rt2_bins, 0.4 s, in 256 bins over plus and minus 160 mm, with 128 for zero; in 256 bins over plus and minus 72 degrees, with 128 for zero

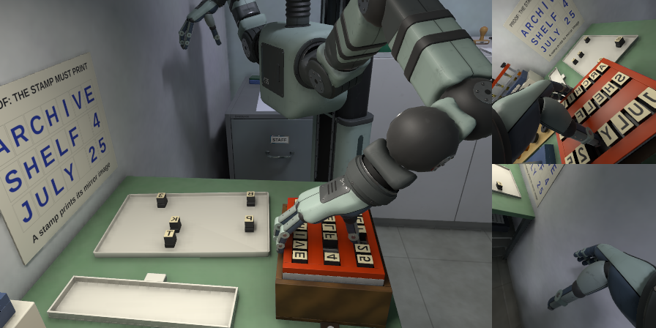R 281 -140 251, 0 0 -100, 100 0 0, 81, tips 13 -10 103, 18 89 104, 3 90 105, -11 90 102. L 319 564 86, -4 -10 -99, -86 50 -2, 81, tips 13 11 103, 18 -92 103, 4 -91 103, -10 -91 101. Base. Camera 547 906 425, -30 -83 -47, -93 37 -5

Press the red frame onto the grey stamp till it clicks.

0 129 129 128 128 128 128 0 128 128 128 128 128 128 128 128 128 128 128 128 128 129 135 129 127 128 0 127 151 126 129 112 123 128 122 127 128 124 127 128 128 128
